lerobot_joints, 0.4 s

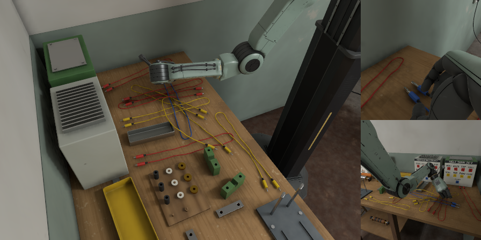R joints -5 22 73 -48 -110 150, 595 -149 57, 33 -47 -82, -82 -57 0, 13, tips 22 33 128, 23 79 130, 8 53 90, -14 49 80. Torso joints 730. Base. Camera 647 813 827, -10 -66 -74, -99 15 -1
{"j1.pos": -4.6, "j2.pos": 22.3, "j3.pos": 72.5, "j4.pos": -48.2, "j5.pos": -110.0, "j6.pos": 150.4, "grip.pos": 12, "thumb_x.pos": 22.2, "thumb_y.pos": 33.4, "thumb_z.pos": 128.5, "index_x.pos": 23.4, "index_y.pos": 79.3, "index_z.pos": 130.1, "middle_x.pos": 7.9, "middle_y.pos": 52.5, "middle_z.pos": 89.9, "ring_x.pos": -13.5, "ring_y.pos": 48.5, "ring_z.pos": 79.8, "t1.pos": 729.7, "forward.pos": 0.0, "left.pos": 0.0, "turn_left.pos": 0.0}

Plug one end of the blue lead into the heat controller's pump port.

{"j1.pos": -4.4, "j2.pos": 22.5, "j3.pos": 71.2, "j4.pos": -47.5, "j5.pos": -109.8, "j6.pos": 152.4, "grip.pos": 12, "thumb_x.pos": 22.1, "thumb_y.pos": 33.2, "thumb_z.pos": 128.6, "index_x.pos": 23.3, "index_y.pos": 79.4, "index_z.pos": 130.1, "middle_x.pos": 7.8, "middle_y.pos": 52.6, "middle_z.pos": 90.3, "ring_x.pos": -13.4, "ring_y.pos": 48.6, "ring_z.pos": 80.3, "t1.pos": 729.7, "forward.pos": 0.1, "left.pos": 0.0, "turn_left.pos": 0.0}
